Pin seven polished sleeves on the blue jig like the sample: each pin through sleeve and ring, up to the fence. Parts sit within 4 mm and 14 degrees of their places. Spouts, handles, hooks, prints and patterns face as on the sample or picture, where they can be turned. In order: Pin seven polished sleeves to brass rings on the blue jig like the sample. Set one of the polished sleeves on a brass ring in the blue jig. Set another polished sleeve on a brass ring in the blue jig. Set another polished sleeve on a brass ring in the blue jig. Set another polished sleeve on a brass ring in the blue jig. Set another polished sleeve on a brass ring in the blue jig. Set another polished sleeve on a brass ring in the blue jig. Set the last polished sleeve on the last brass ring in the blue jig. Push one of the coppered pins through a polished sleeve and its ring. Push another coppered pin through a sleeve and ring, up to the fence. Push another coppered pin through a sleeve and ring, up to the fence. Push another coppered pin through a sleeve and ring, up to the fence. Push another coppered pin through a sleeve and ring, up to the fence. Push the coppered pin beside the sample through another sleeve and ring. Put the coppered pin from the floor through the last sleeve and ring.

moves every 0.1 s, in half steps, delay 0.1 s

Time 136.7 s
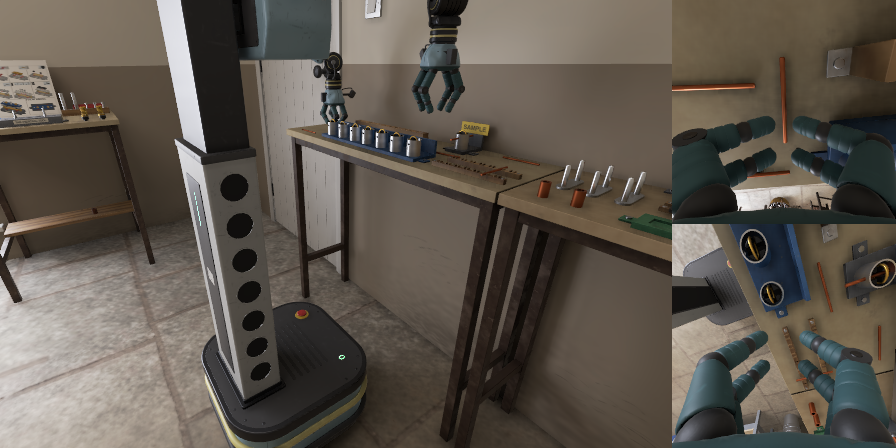C525 R558526469500600500596500528032t519476631i519524631m481524631r481476631e568443398 L495557586500600499546500411014t519515609i519485609m481485609r481515609e428465576

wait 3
L500498497
hold
hold
L499504496500496500500
L497512494500494500500
L497520494500494500500
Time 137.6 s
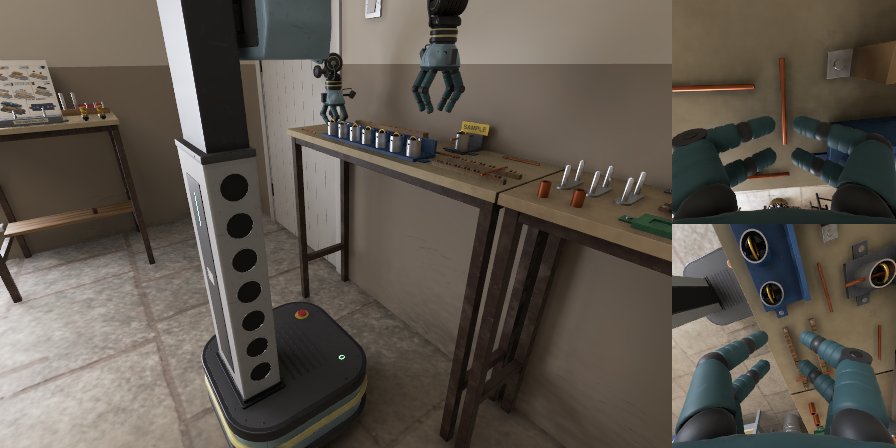C525 R558526469500600500596500528032t519476631i519524631m481524631r481476631e568443398 L495558586500600500547500412014t519515609i519485609m481485609r481515609e428465576

L497522497500494500500
L499522499
L499518499
L497514497
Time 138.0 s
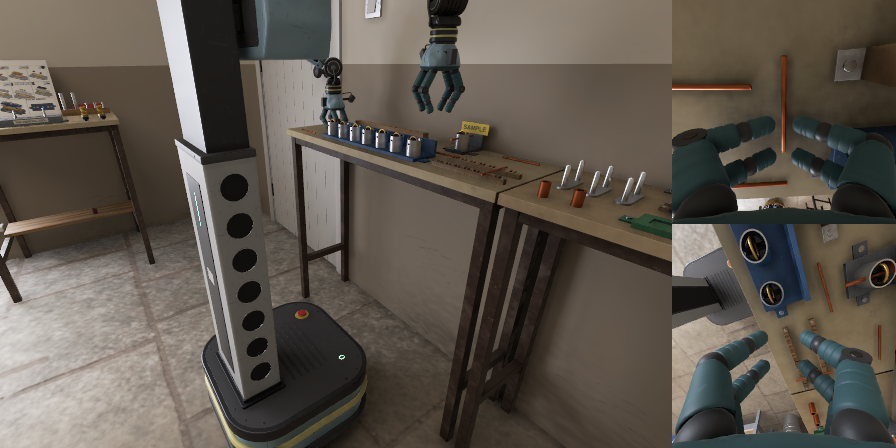C525 R558526469500600500596500528032t519476631i519524631m481524631r481476631e568443398 L495561585500600499550500413014t519515609i519485609m481485609r481515609e430466576

hold
L500504497
hold
hold
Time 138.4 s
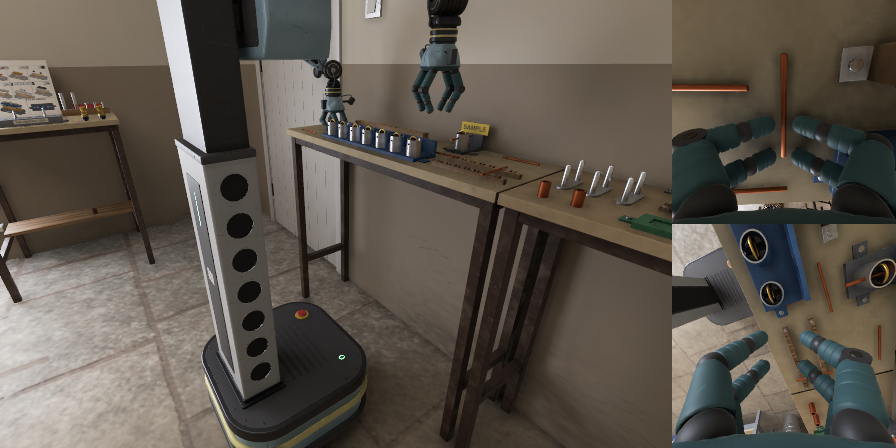C525 R558526469500600500596500528032t519476631i519524631m481524631r481476631e568443398 L495563585500600499550500413014t519515609i519485609m481485609r481515609e430467576

Lt500495500i500505500m500505500r500495500
L499498499
Lt500495500m500505500r500495500
Lt500495500i500505500m500505500r500495500
Lt500495500i500505500m500505500r500495500
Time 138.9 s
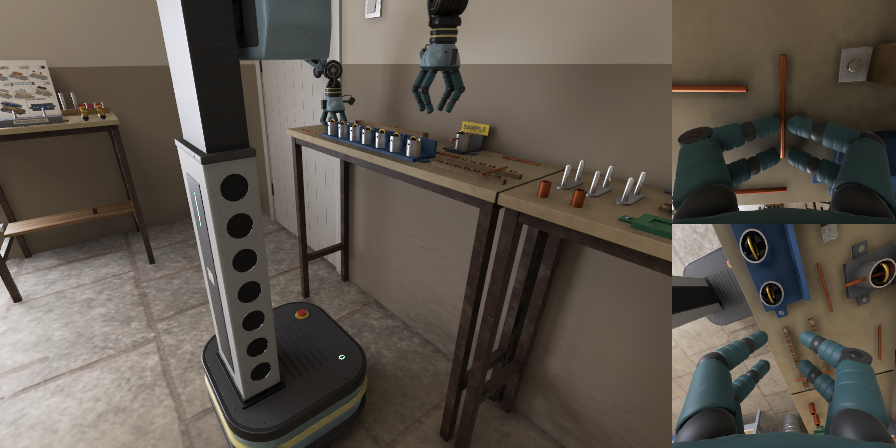C525 R558526469500600500596500528032t519476631i519524631m481524631r481476631e568443398 L495563585500600499550500413006t519511609i519488609m481489609r481511609e430467576

Lt500495500i500505500m500505500r500495500
Lt500498500i500503500m500502500r500498500
Lt500499498i500503497m500503497r500497497
hold
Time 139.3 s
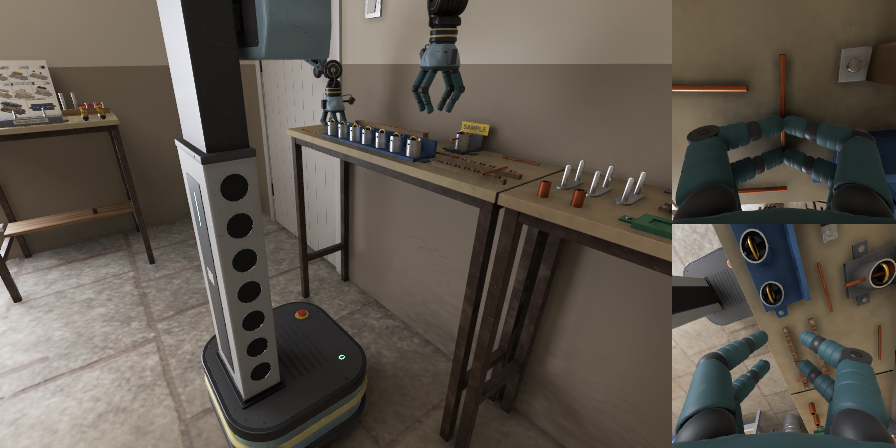C525 R558526469500600500596500528032t519476631i519524631m481524631r481476631e568443398 L495563585500600499550500413000t519506610i519493609m481493609r481506609e430467576

hold
Lt500498498
Li500503498m500503498r500497498
Lm500504498
